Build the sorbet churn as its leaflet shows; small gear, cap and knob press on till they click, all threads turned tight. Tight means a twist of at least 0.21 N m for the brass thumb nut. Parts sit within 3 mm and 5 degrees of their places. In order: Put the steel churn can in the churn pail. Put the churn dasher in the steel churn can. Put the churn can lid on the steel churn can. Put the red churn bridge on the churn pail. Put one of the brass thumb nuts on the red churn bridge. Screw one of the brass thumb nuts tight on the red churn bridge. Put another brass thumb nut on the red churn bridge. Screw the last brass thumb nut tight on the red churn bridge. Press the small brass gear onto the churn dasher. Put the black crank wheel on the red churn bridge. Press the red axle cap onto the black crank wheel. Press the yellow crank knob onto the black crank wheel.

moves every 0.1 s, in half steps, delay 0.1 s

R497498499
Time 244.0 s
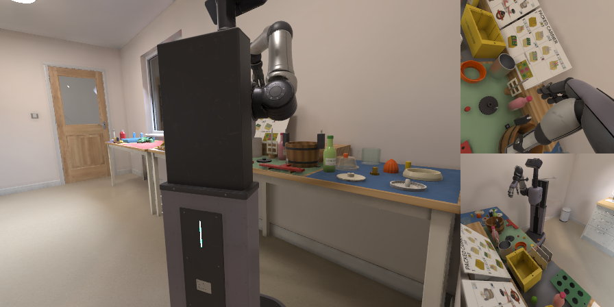C508 R539458553500600500540500592081t513490603i518589604m503590605r489590602e548424459

Rt500499500i500502500
Rt500493497i500508496m500505498r500502499
Rt499487493i500516491m500512493r500508496
R500500500t500482489i500517489m500514491r500515491
Rt499486489i500515488m500513490r500516489
Rt501492492i500510491m500511492r500510492
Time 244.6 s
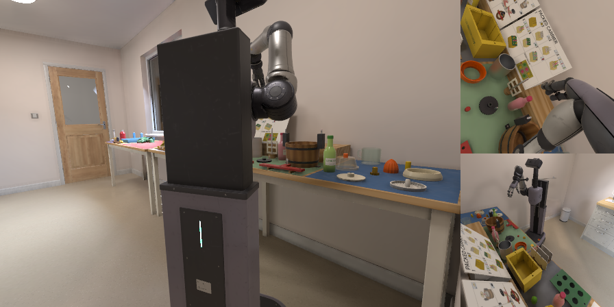C508 R539458553500600500540500592081t512472593i518605596m503604596r489604594e548424459

Rr500507494
Rt501499498m500504497r500504496
Rt500499499
Rm500500499
R497502503503500501500
R493508513505502503500
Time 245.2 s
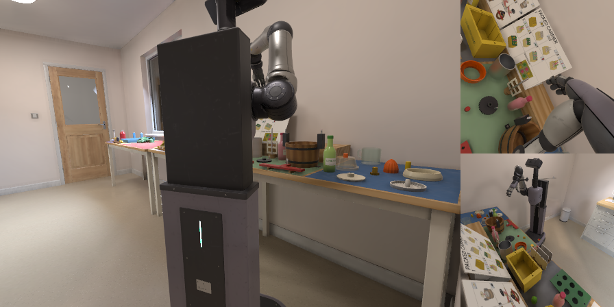C508 R539458553500600500540500592081t513469589i518610590m503611591r489611588e548424459

R490516522510504505500e505506509
R485526534515506508500e507510515
R478534543521506512500e512514519
R468542552524506518500e513518523
R457550557528504523500e517522528
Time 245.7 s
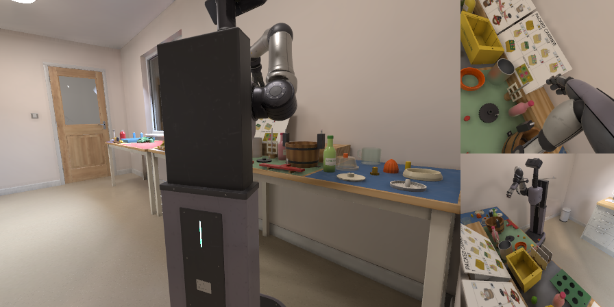C508 R537461558496600507543495590081t513469589i518610590m503610591r489611587e549425460

R444554562532502530500e518526532
R427560561535498537500e519530534
R409560558535494546500e522536537
R390558549536488556500e523540539
R374548539536480562500e525542538
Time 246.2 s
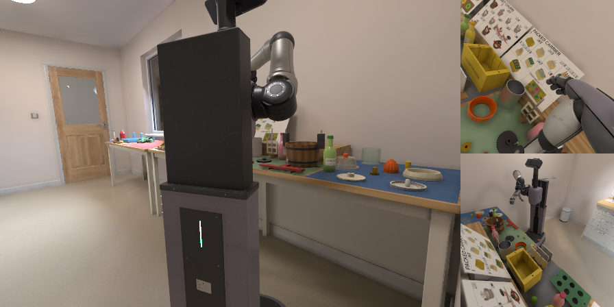C508 R526472570478594526545486588081t513469589i518610590m503611591r489611587e552430467

R368530526536470562500e524542537
R377504515538462553500e522538531
R392478504538456541500e520532523
R409458497539454525500
R421450489538452515500e515522514
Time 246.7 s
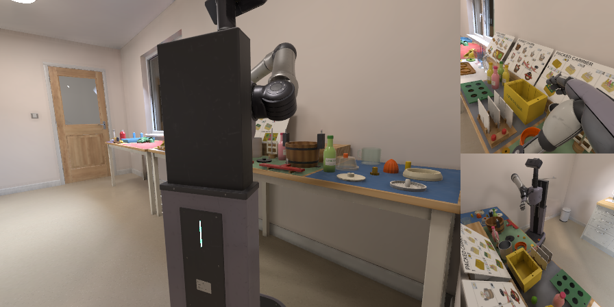C508 R502476576441571539535479591081t513469589i518610590m503611591r489611587e556438473

R429452480537450505500e514520512
R432458469534446500500
R435472460527444494500
R441486451521444487500e514520510
R450502447516444483500e514520510
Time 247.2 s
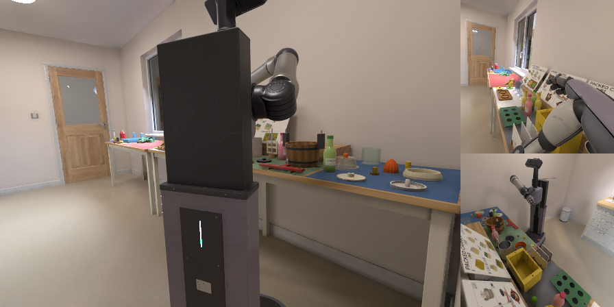C508 R488467572426559531506459591081t513469589i518610590m503611591r489611587e559442475

R461518443509446476500e516522510
R475534445503450470500e514520510
R488548447499456463500e513520508
R502556453495464458500e511518509
R515564462494472454500e511518507
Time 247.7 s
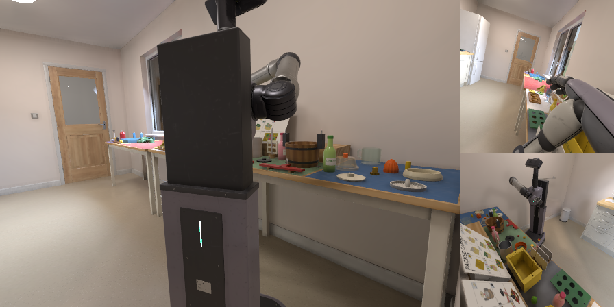C508 R480472560430571508465457583081t513469589i518610590m503611591r489611587e561446478

R529564472493480450500e511516507
R543566482492486448500e509516508
R551562490492494448500e509516508
R558558499493500450500e508516506
R563552506495506451500e508514506
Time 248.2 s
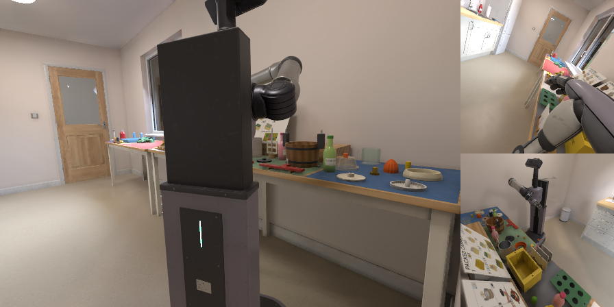C508 R488485555456589496445476580081t513469589i518610590m503611591r489611587e564449479

R566544511496512453500e506512505
R567538515499514456500e506512505
R564530518500516460500e505510503
R560524519501518464500e505510503
R556516518503518470500e505508503
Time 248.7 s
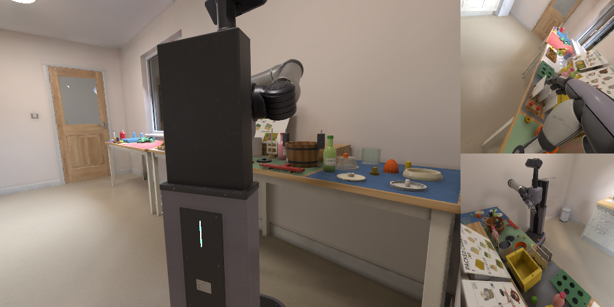C508 R501493558482598497446493584081t513469589i518610590m503611591r489611587e565451480

R549512516504516474500e505506503
R540508515504514478500e503506501
R531506511503512482500e501504502
R521502508e501504502
R512500505502506493500e500502500
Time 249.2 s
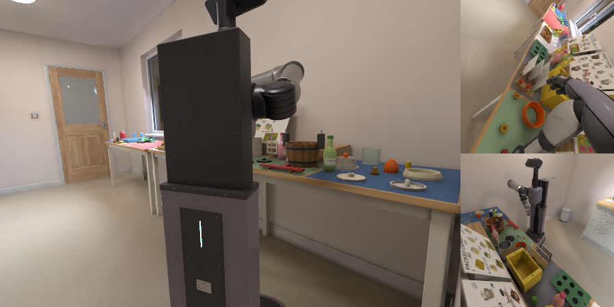C508 R510496561498600499454500589081t513469589i518610590m503611591r489611587e565453480

hold
hold
hold
hold
hold
hold
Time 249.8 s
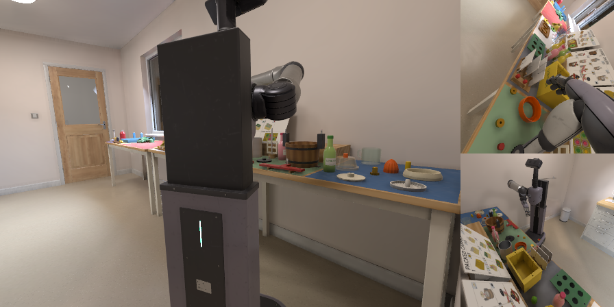C508 R511496562500600500456500590081t513469589i518610590m503611591r489611587e565453480

R497498497
hold
hold
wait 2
B503504497
B509510492
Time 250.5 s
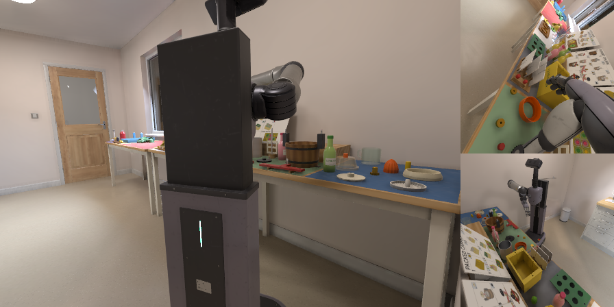C508 R511496561500600500456500590081t513469589i518610590m503611591r489611587e565453480

B517518485
B524526480
B530533474
B535539469
B540543465
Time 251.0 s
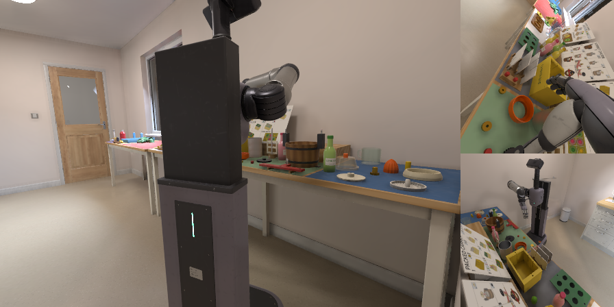C508 R515496577500600500463500593081t513469589i518610590m503611591r489611587e562453492

B544547462
B547550459
B549552457
B550553457
B549553457
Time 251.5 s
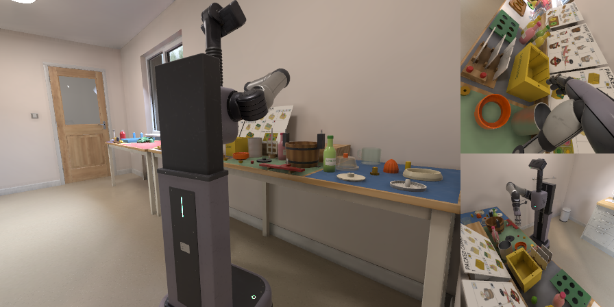C508 R523496603500600500476500597081t513469589i518610590m503611591r489611587e559453509

B548551458
B546548460
B542545463
B537541467
B532535472
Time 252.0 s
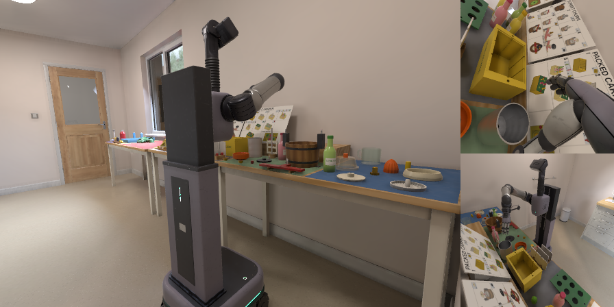C508 R537496631500600500491500600081t513469589i518610590m503611591r489611587e559453535

B526528477
B520521483
B513514489
B506507495
hold
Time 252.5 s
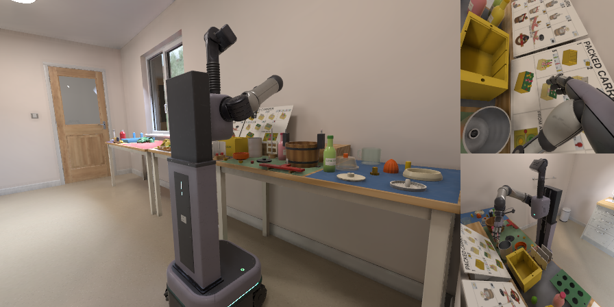C508 R543496641500600500496500600081t513469589i518610590m503611591r489611587e560452544

hold
hold
hold
hold
hold
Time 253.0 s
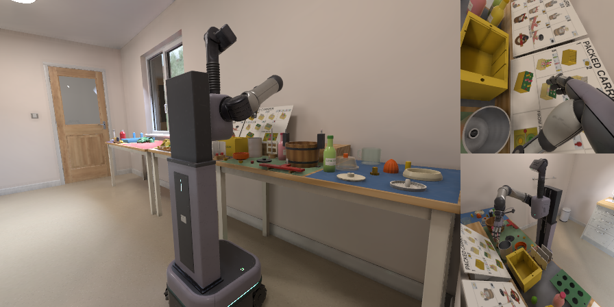C508 R543496641500600500496500600081t513469589i518610590m503611591r489611587e560453544

hold
R498532494
R498568492
R498610486
R497632484e521536500
R497628484e518538505
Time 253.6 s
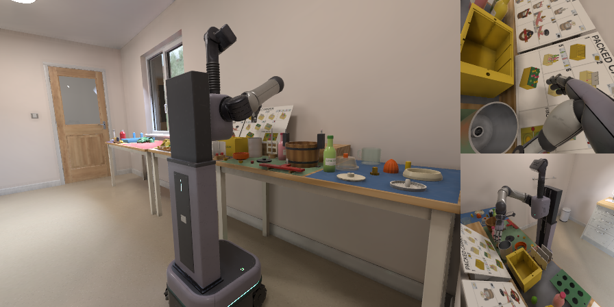C508 R543509639500600500496500600081t513469589i518610590m503611591r489611587e562455544

R496610489e513534507
R498572492e506522506
Re504514505
hold
R497504499
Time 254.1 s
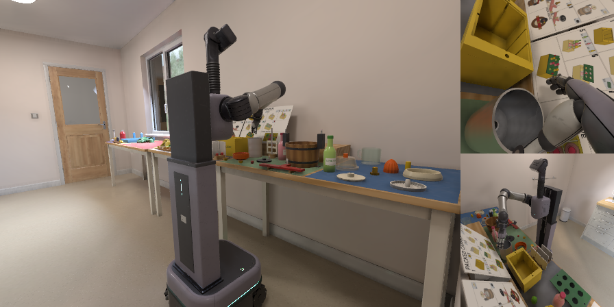C508 R543523638500600500496500600081t513469589i518610590m503611591r489611587e563460545

hold
hold
R497520499
R497538499
R497552497
R497552499
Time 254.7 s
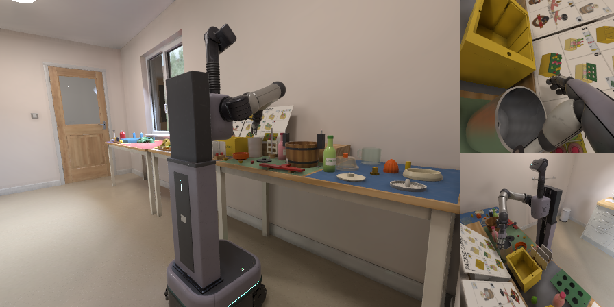C508 R543526638500600500496500600081t513469589i518610590m503611591r489611587e563461545

R497538499
R497522499
hold
Rt500503503i500494504m500496504r500496504
Rt500504504i500494505m500495504r500495504
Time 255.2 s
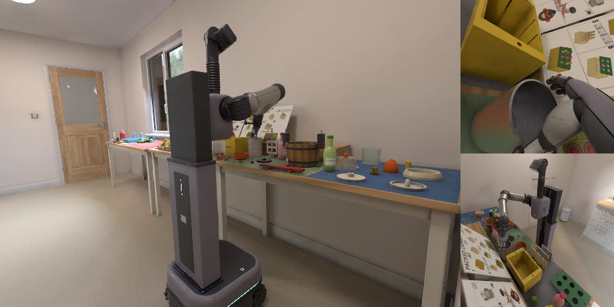C508 R543532637500600500496500600081t513469589i518610590m503610591r489611588e563463546

Rt500504504i500494504m500495504r500496504
Rt500503503i500495504m500495504r500495504
R498498501i500495504m500495504r500495504
Rt500502501i500496503m500495503r500495504
Rt500503502i500494504m500495504r500495504
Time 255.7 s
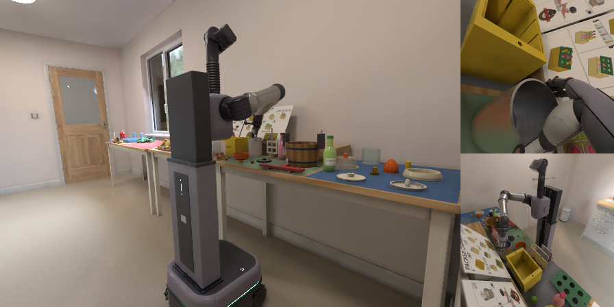C508 R543533637500600500496500600081t513474594i518602597m503603597r489603594e563463546

Rt500504502i500499500m500495503r500494504
Rt500504502m500495503r500494504
Rt500504502m500495503r500494503
Rt500504503m500500501r500494503
Rt500504503i500501500m500500499r500494502
